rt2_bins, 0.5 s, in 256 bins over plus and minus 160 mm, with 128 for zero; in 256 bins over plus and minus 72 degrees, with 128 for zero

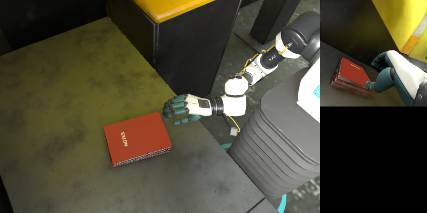R 421 -268 994, 70 -37 -61, 54 -28 79, 50, tips 15 14 124, 21 79 125, 4 79 125, -13 80 122, -27 82 110. Camera 723 51 1730, -34 -44 -83, -82 56 4

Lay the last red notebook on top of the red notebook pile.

0 128 65 172 123 111 101 68 128 125 128 128 131 128 128 131 128 128 131 128 128 132 127
